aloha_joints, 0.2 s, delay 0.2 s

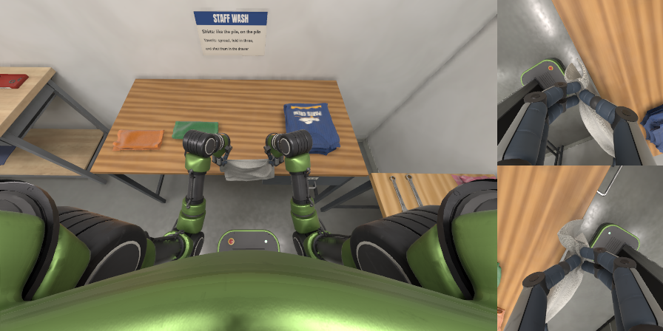R joints -15 -1 134 11 -92 166, 448 -102 1030, 5 0 -100, -83 -55 -4, 0, tips 0 -8 143, 12 8 145, -12 8 144. L joints -14 -1 134 12 -92 165, 449 105 1030, 5 0 -100, 83 -56 4, 0, tips 0 7 142, 12 -8 144, -12 -8 145. Torso joints 678. Base. Head 0 63. Camera 96 0 1663, 45 0 -89, 0 -100 0
[-0.249, -0.017, 2.341, 0.212, -1.608, 2.873, 0.00, 0.000, 0.007, 0.142, 0.012, -0.008, 0.144, -0.012, -0.008, 0.145, -0.265, -0.015, 2.339, 0.192, -1.608, 2.892, 0.00, 0.000, -0.008, 0.143, 0.012, 0.008, 0.145, -0.012, 0.008, 0.144, 0.678, 0.000, 0.000, 0.000, -0.002, 1.099]

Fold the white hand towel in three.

[-0.221, 0.094, 2.138, 0.191, -1.508, 2.875, 0.00, 0.000, -0.009, 0.133, 0.012, 0.004, 0.138, -0.012, 0.006, 0.138, -0.234, 0.088, 2.142, 0.172, -1.496, 2.892, 0.00, 0.000, 0.010, 0.133, 0.012, -0.006, 0.138, -0.012, -0.005, 0.138, 0.678, 0.000, 0.000, 0.000, -0.002, 1.099]
